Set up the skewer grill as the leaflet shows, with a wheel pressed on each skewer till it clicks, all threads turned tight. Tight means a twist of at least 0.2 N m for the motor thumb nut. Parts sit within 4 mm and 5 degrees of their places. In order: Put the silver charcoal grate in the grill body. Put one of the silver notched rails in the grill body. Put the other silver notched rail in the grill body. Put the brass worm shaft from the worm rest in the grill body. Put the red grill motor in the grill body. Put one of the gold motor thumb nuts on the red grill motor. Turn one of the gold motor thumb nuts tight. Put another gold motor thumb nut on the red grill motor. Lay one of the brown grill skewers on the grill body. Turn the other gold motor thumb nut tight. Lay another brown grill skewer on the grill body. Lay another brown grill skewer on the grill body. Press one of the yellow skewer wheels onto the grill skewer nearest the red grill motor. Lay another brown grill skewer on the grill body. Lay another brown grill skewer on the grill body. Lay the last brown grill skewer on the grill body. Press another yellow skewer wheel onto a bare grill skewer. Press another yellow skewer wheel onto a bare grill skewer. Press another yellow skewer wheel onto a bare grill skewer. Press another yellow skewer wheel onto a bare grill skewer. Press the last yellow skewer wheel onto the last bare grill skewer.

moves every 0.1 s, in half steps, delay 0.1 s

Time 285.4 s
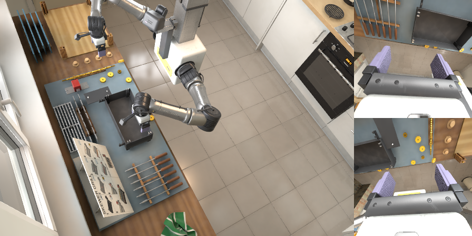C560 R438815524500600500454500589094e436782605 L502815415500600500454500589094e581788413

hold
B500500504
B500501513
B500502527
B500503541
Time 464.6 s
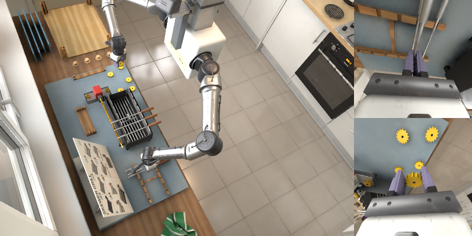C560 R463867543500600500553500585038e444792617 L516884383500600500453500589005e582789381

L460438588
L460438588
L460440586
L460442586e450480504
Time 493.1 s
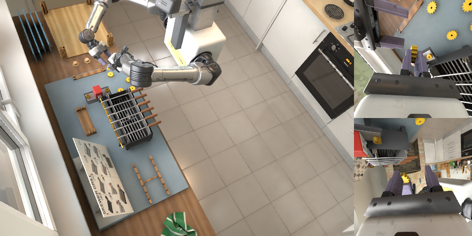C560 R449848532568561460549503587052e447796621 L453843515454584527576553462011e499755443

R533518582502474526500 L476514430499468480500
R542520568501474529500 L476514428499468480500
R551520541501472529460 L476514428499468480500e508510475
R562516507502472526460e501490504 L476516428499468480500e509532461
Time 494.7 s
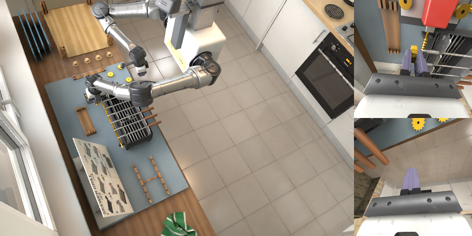C560 R502860518515599498468507594000e437802580 L439863468498600500590501543011e501774431

R555522449501480520500 L502524501500494498500
R534530456500484516500 L500512502
R513538468500490510500
R493542479500494506500
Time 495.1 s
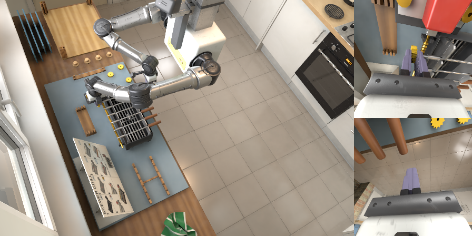C560 R512866507501600500454501589000e444808551 L440867468500600500588500547011e500780432

R487538489
R488526495
R493514496
hold
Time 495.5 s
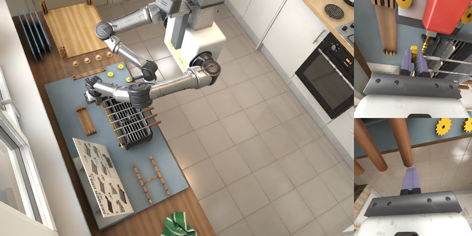C560 R510871505500600500454500589000e444810551 L440867468500600500589500547011e500780432

hold
hold
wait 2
R493500496 L510498506
R490500492 L521498511
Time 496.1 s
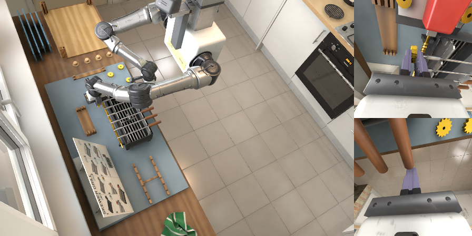C560 R510872505500600500454500589000e444810551 L440867468500600500588500547011e500780432

R490500492 L524498513
L521500511
R498500499 L517500510
R496500499 L517500510
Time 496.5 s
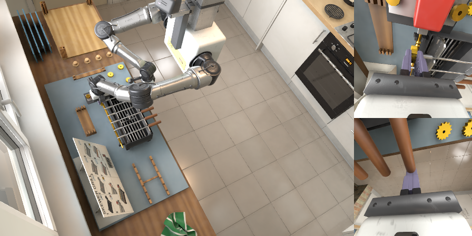C560 R508872504500600500454500589000e444809552 L444867471500600500589500546011e501778430

R491500496500500502500 L516502508501500498500
R488500493499500504500 L516504508503500495500
R481500488 L521506511504500493500e500500500
R476500487497502505500 L527508516504500491500
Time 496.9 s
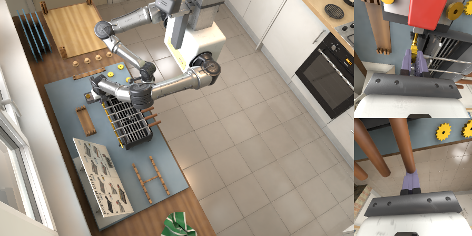C560 R508872504500600500453500588000e444809552 L446867471500600500588500547011e501777430

R474500486496502507500 L529508517503502489500
R473500484 L530510519505502486500
hold
R473498484 L527510518505502488500
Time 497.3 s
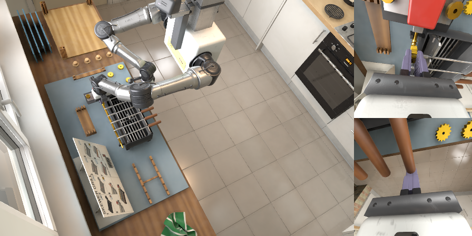C560 R508872504499600499453500588000e444809552 L446867471500600500588500547011e501776430

R481498488499502504500 L520508516504502491500
R488498493500502502500 L513506511503502495500
R497498497500502500500 L506504507501502498500
R502500501500502500500 L500502502500500498500
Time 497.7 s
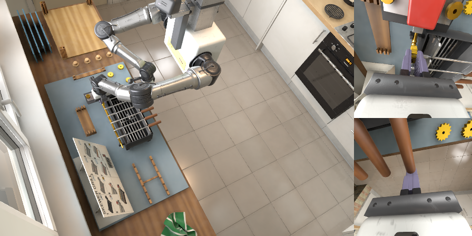C560 R508872504500600500453500588000e444809552 L446867471500600500588500547011e501776430

R507498504 L498502500
R512496505
R516484508 L496502499499500502500
R519472512500500500540 L493502498
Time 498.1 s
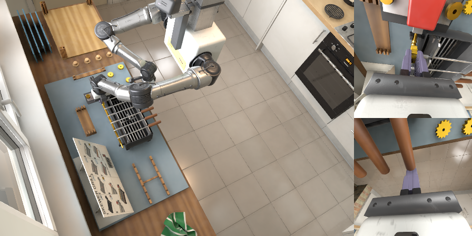C560 R510871504500600500453500589000e444810551 L446867472501600500589499546011e501777430

R511462518500504500540 L493502496
R498462525500508500540 L493502496
R476474537500512500540 L493502498
R459492549500518500540
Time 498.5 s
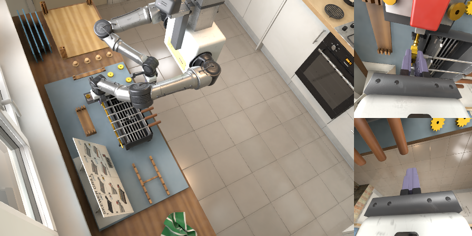C560 R511864509500600500457500590000e443807552 L445867471501600500589500546011e501777430

R443516562500524500540e478490600
R435534572500528500540
R432542575500530500533 L498502499
R433544577502530500500
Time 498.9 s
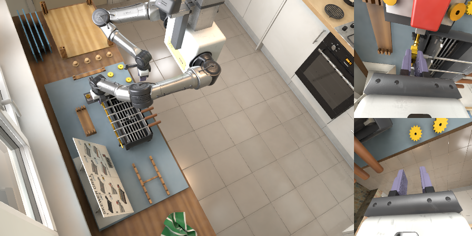C560 R499868522500600500473500596036e439805571 L445867471501600500589499546011e501777431

R430542575500530500500
R430542575500530500500
R431542577500530500500
R430542575500528502500e529482606
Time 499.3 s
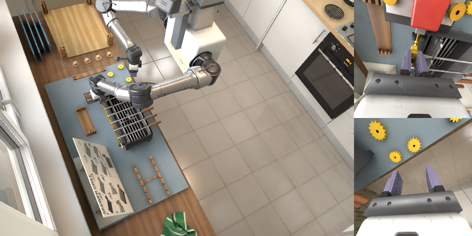C560 R485877537501600500494500600056e441805599 L445867471501600500589499546011e501777430

R430542575500528502500
R430542573500530500500
R434544572500530500500
R438542567500526500500
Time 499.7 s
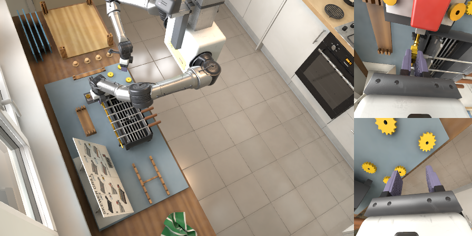C560 R471886553500600500516500599056e447802620 L445867471501600500589499546011e501777431

R450536554500520500500
R465530540500516500500
R479522522
R490512509500504502500
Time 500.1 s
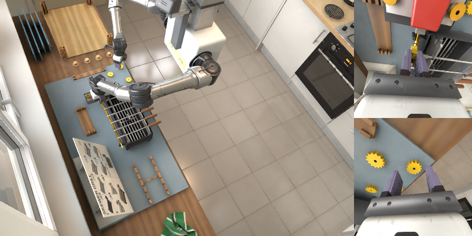C560 R461893564501600500529500596056e454801631 L445867471501600500589499546011e501777431

R496504501
hold
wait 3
R500506500 L500502500
R500514500 L502502501
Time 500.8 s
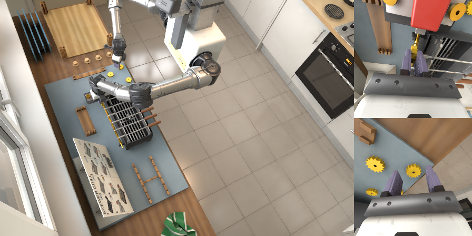C560 R461894564500600500530500595056e454801630 L445867471501600500589500546011e501777431

R500522500 L507502502
R500528500e492508485 L509502502
R500530498
R498528499500500500460 L502502501500500500517
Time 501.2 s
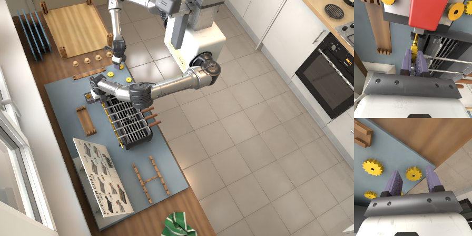C560 R461898564500600500530500595056e453803629 L446867471500600500589500546011e501777430

R500520500500500500460 L502502500
R500512500500500500460
R502504500500500500460
R500500500500500500460
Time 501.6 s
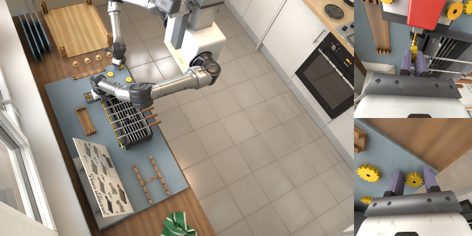C560 R460902564500600500530500595042e452805627 L446867471501600500588499547011e501777430

R500500500500500500490 L500500500
R500500500500500500490
R500500500500500500490
hold
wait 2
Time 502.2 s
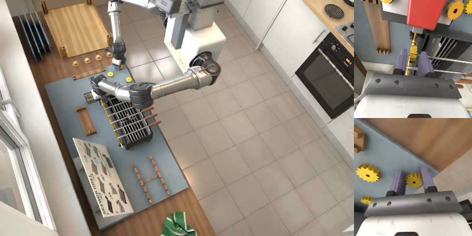C560 R460902564500600500530500596039e452805627 L446867471500600500589500546028e501777430

hold
R501494498500500498500 L500488500
R502488493499502494500 L500476502
R504476483496504491500 L503460505501504504500e505466495
R508466473492504485500 L509452512501508506500e507456494
R512458466491504480500 L518450522500516510500
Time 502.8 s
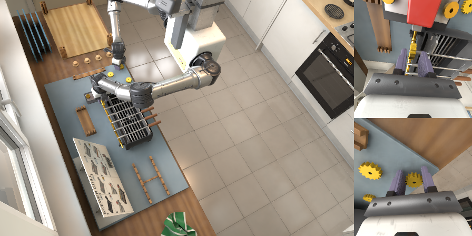C560 R461900562503600499531500595039e452804627 L446863472499600500589500546028e502774429

R511452462490506478500 L525456535500522515504
R512450458490506476500 L530464544500528516500
R514448457487506474500 L533472549500532518500
R514448455487508474500 L535478549501534520500
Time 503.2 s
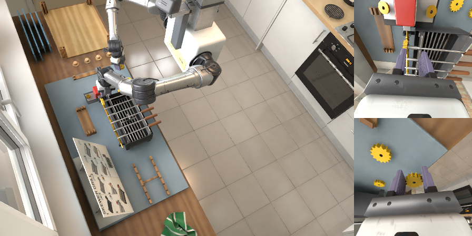C560 R463890554518598491535502594039e451800626 L451853478490599501594509532032e504764428

R514448457490508476500 L537480550501534520500e506464507
R514450457490506476500 L537478550501532520500
R512448458487506474500 L537478550501532520500
R512448458487508474500 L538478552503534520500
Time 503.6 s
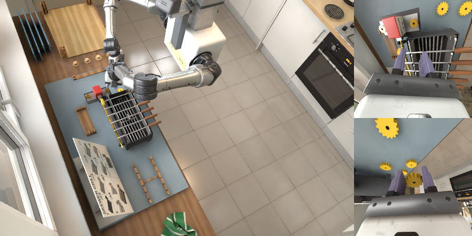C560 R466880545534592482540503592039e449798625 L458849489476597505597523509032e505757429

R512448458487508474500e493492487 L536478553503534520500
R512448456490506476500 L538478552501534520500
R512448456488506476500 L538478552501532520500
R512448458488506476500 L538478552501532520500
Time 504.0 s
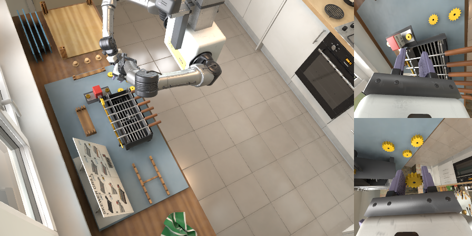C560 R469867535551582472545503589039e448796623 L467844501463592515591539484032e505753431

R512448458487508474500 L538478552501534520500
R512448458489508474500 L535480549501532520500
R512448458490506476500 L531482548500530518500
R511452462490506478500 L521494542502524516500
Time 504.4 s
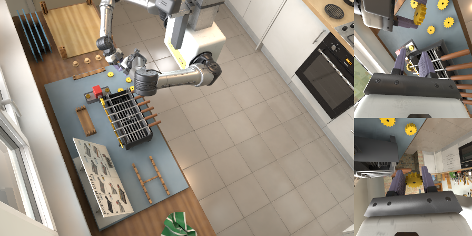C560 R471857527562569463550501586039e447797620 L475839511454586525578552465032e504754433

R508460467491506480500 L509506537501518512500
R504470476492504485500 L498518525501510506500e486518518
R502480485496502491500 L490522517500506502468e488516517
L490520509
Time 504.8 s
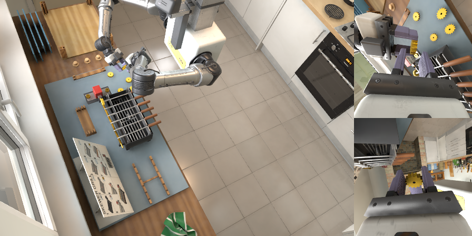C560 R473849521569559457553500585039e446798619 L477840518452582530570557457032e501757436

R501498498 L493514506500500500500
hold
hold
hold
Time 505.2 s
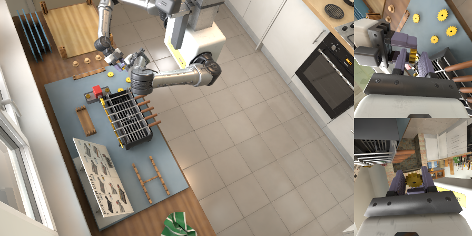C560 R473848520569557457553499585039e446798618 L475843519452582531569557456026e500759437

hold
hold
hold
R499500502498500500513
Re500494500
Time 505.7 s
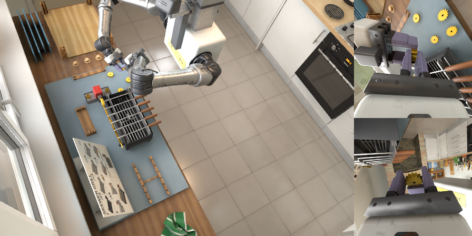C560 R473848520569557456553499584039e446798618 L475843519452582531569557456011e500759437

hold
hold
R500500500500500500500
hold
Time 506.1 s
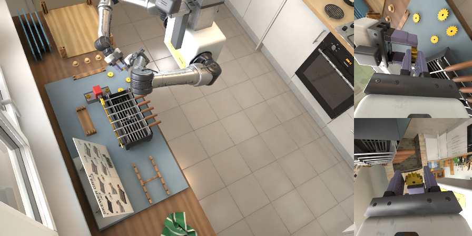C560 R473848520569557456554500584051e446797618 L475843519452582531569557456011e500759437

hold
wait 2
R498500500
R494498508 L500498494500498500500
R486496518500498502500 L502496485500496498500
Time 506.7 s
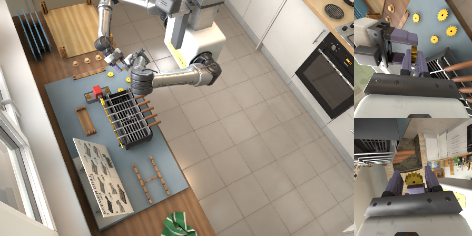C560 R473848520569557456554500584052e446797618 L475843519452582531569557456011e500759437

R484498533500494506500 L499498469499492494500
R484502551501488512500 L488502451500484490500
R493508570500484516500 L476504438499476486500
R506514581501478522500 L466510428500470482500
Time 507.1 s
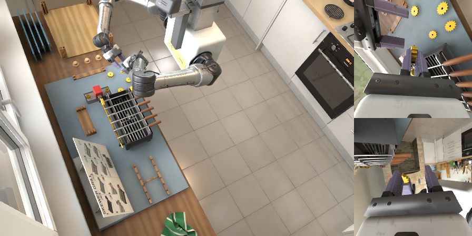C560 R470848528568561460549503587052e448796623 L474843512454584527575554462011e502758433

R518520574502474526500 L460514421499468480500
R528520553501472529500 L455514419499468480500
R538518519500472527460 L455514419499468480500
R549516488500474527460e477496467 L455514420499468480500e514500480
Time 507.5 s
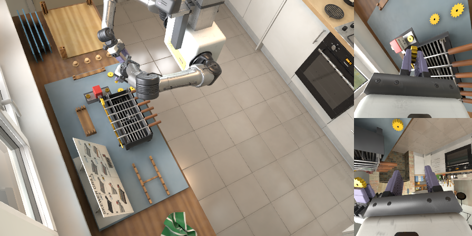C560 R474852542562574472531510595052e453793632 L465846496461591517589542481011e506754428

R556514461501474529460 L457514420497468480500e514516472
R560512444501474529500 L457514418497466480500e511526470
R563512437500474527500 L457514420499466480500e509520477
R563512437500472527460 L457516420499468480500
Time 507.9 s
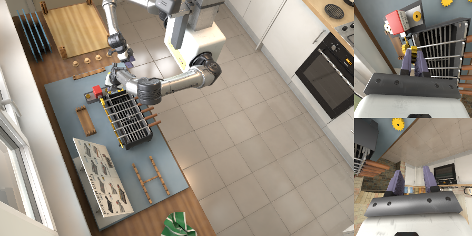C560 R486855533550585483511513599041e446793620 L456849479472596508596528502011e509756423

R563512439503472528463 L458516422499468480500
R563510437501474529500 L460516423499468480500
R562510435500474527500 L465522433499468480500
R561510437500474527500 L474536447499468480500e490550500
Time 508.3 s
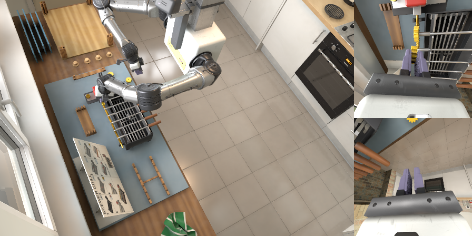C560 R498857520534594493489512599005e438797593 L448852463486599503596513524011e509762420

R561512437500474527500 L485550467498470482500e488562503
R563512437500474527500 L498560482499474486500e487558507
R561512437500474527500 L505556495500482490500
R555512439500476527500 L506544499499490494500
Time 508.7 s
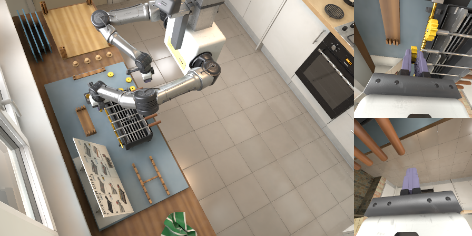C560 R511860507516599498468507595000e439800561 L445863457498600500590502543011e507774420

R542520444501478522500 L502526501499494496500
R526530454500482516500 L500512502
R506538467500490510500
R491542480500496506500
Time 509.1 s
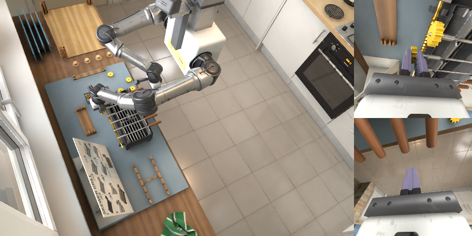C560 R519865496502600500454501589000e447801537 L446867457500600500588500547011e506778422

R484538487
R488526493
R493514496
hold
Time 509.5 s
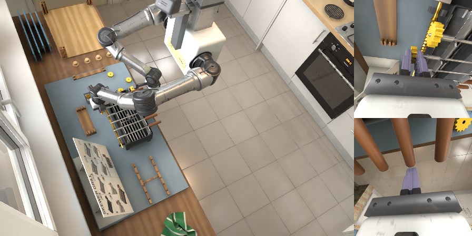C560 R516872494500600500454500589000e449805535 L446867457500600500589500547011e506778422

hold
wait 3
R493500498 L508500508
R488500495 L518500514
R488500495 L520500516
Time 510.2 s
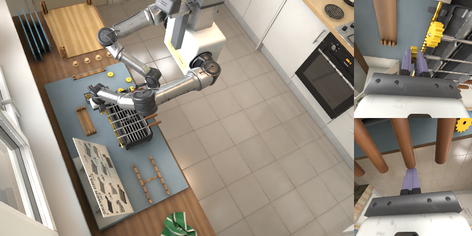C560 R515872493500600500454500589000e449804536 L447867458500600500589500547011e506778422

R493500496 L519500512
L519500510
R495500497 L519500510
R493500496 L517502510501500498500e509510487
